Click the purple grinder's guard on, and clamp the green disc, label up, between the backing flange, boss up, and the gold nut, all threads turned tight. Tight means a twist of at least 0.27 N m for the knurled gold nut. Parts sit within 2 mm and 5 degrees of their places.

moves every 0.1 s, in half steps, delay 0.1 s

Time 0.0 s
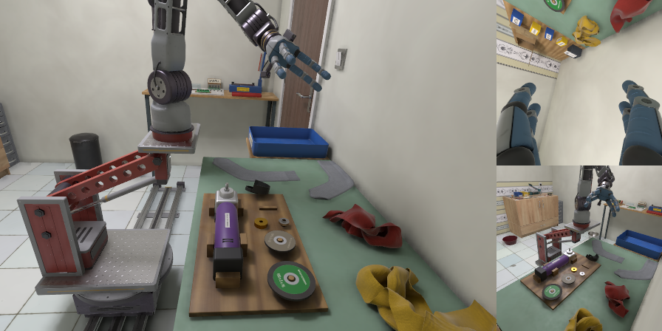C524 R537515425548543423576525561126t518426647i518574647m482574647r482426647e438435511

hold
R498506503501500503500t500501501i500498501m500498501r500502501
R496514510505498508500t500507502i500490503m500490503r500510503
R491530518508496517500t500502500i500499500m500499500r500501500
R486548527512494526500t500504501i500493502m500493502r500507502
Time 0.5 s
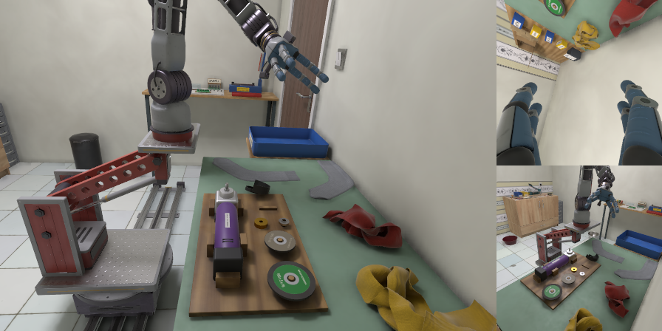C524 R536519427546548425573528563122t518431648i518568649m482568649r482432649e438435511

R482566536517492534500t500510502i500484503m500484503r500516503
R479578546520488540500t500498499i500503498m500503498r500497498
R477586549522486544500i500507497m500507497r500493497
R477588549524484545500
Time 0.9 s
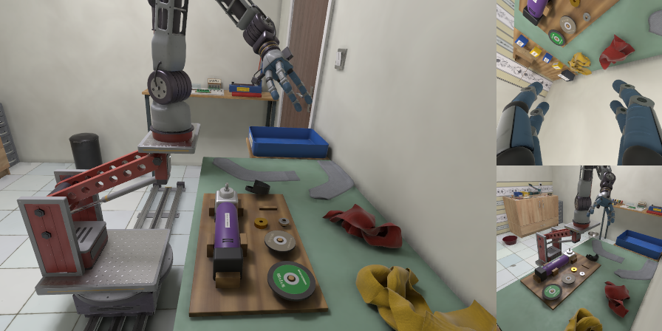C524 R531536437534570437558537572119t518431648i518566648m482566648r482434648e441435510

R477590549524484545500
R476590551524482545500
R475592548527480545500r500499500
R475590548527480545500
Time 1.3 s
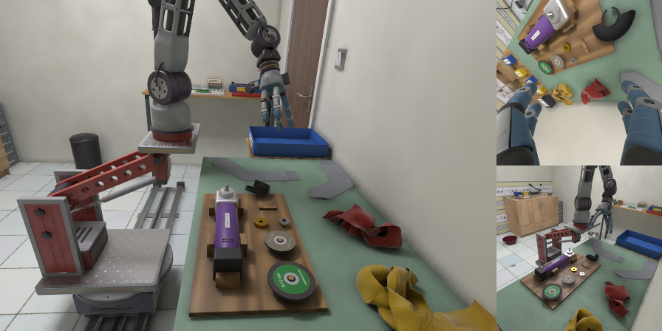C524 R525556448514588455534538586126t518428647i518572646m482572646r482428646e451437506

R479590546524480541500
R480590540523482535500
R483590527519486526500
R489586514513490517500
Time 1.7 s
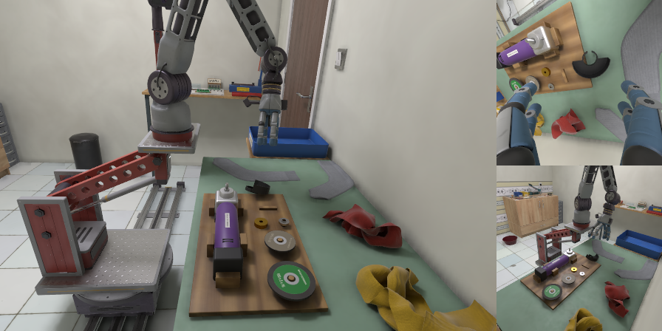C524 R520576457495595471513530595126t518428647i518572646m482572646r482428647e467443500

R492578505507494511500
R496566500
R499550497
R499532497
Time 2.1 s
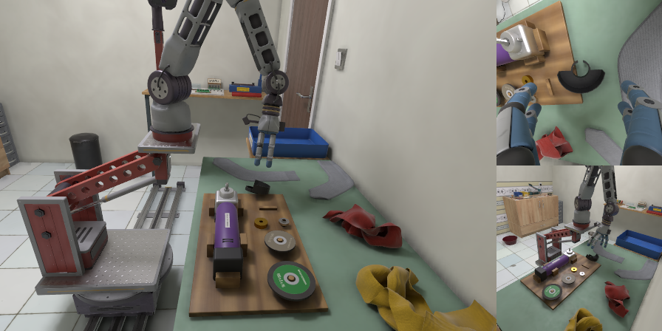C524 R518590458490596474509527596126t518428647i518572646m482572646r482428647e478450494

R499516497
R498506499
hold
hold
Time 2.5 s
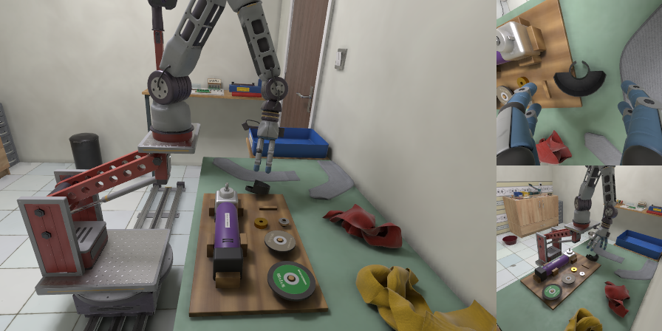C524 R518593457491596474510527596126t518428647i518572646m482572646r482428647e480451493

R500502500t500501500i500499500m500499500
R499518494t500502501i500497501m500497501r500502501
R497538489502500501500t500507502i500489503m500489503r500510503
R494552487502500504500t500501500i500498500m500498500r500502500
R495556485t500505501i500492502m500492502r500508502
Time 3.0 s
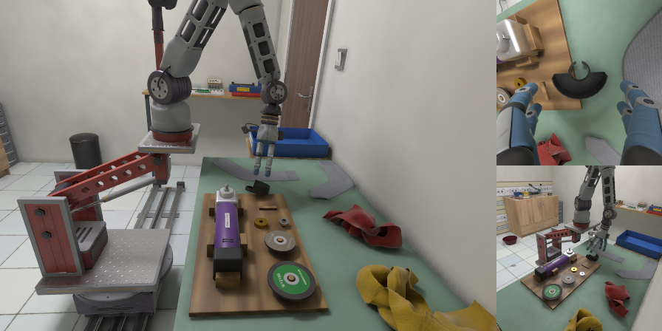C524 R518598456490596474509527596119t518432648i518566648m482566648r482432648e485455490

R496550488t500498498i500505498m500505498r500496498
R496536491t500499499i500502499m500502499r500498499
R497520493t500501499i500499498m500499498r500500498
R499510497t500506500i500493499m500494499r500506499
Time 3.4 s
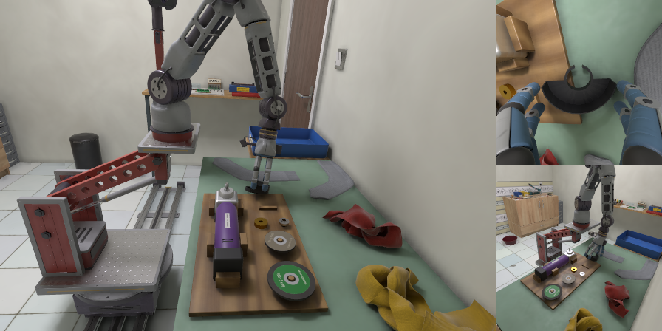C524 R517608453489596474509527596120t518431647i518567647m482567647r482432647e490460486

Rt500510500i500490500m500490500r500509500
Rt500511500i500502500m500490500r500510500
Rt500499500m500489500r500511500
Rt500497500m500490500r500511500
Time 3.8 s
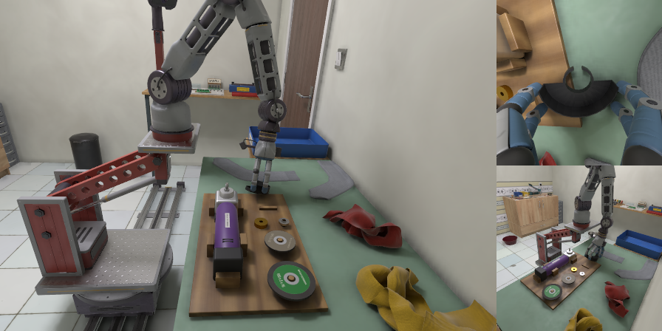C524 R517609453489596474509527596111t518439646i518566646m482556647r482442647e491460485

Rm500495500r500504500
Rm500502500r500504500
Rt500506501i500493502m500494500r500505500
Rt500514502i500481503m500483500r500516500
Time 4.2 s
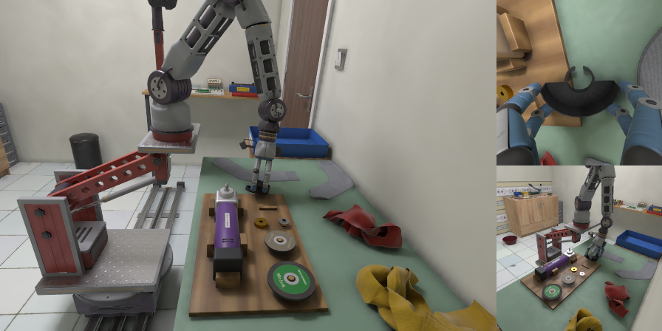C524 R517608453489596474509527596116t518435646i518567646m482553647r482449647e491460485

Rt500521502i500471503m500472498r500525498
Rt500520501i500470502m500471497r500526497
R498498499r500524497
R498482499m500473498
